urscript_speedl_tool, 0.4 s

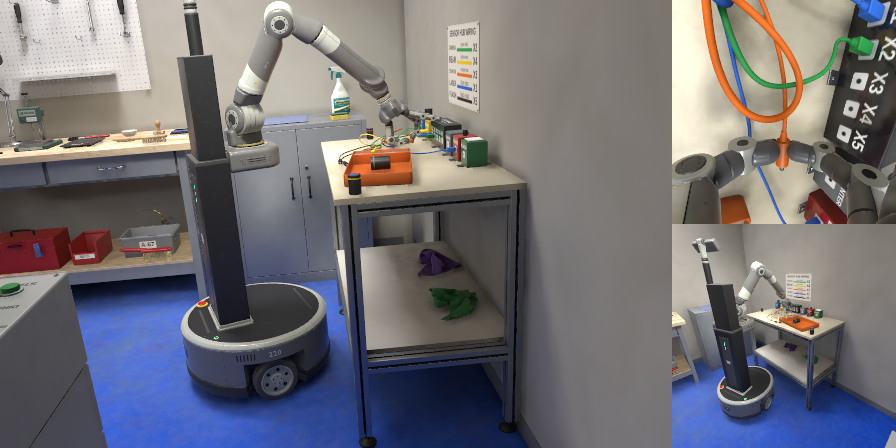R 261 363 2163, 50 87 8, 85 -50 15, 6, tips 0 -16 158, 30 126 156, 0 13 161, -30 127 155. Base. Camera 1274, -2 30 95, 100 8 0

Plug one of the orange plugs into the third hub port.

speedl(in_tool([0.022, 0.043, 0.026, -0.11, 0.48, -0.87]), a=5)
rq_move(255)
set_thumb([0.000, 0.000, 0.000])
set_index([0.000, 0.000, 0.000])
set_middle([0.000, 0.000, 0.000])
set_ring([0.000, 0.000, 0.000])
set_base([0.000, 0.000, 0.000])
